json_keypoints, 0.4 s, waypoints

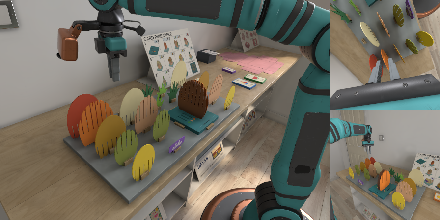R 492 447 262, 0 0 -100, -100 -1 0, 20. Camera -91 628 520, 71 -46 -53, -51 -86 6
{"arm": {"points": [491.8, 447.2, 381.6, 512.1, 447.1, 261.7, 472.1, 446.8, 261.6]}}

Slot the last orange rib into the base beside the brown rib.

{"arm": {"points": [493.1, 515.2, 338.4, 512.5, 520.9, 218.4, 474.2, 509.2, 218.3]}}
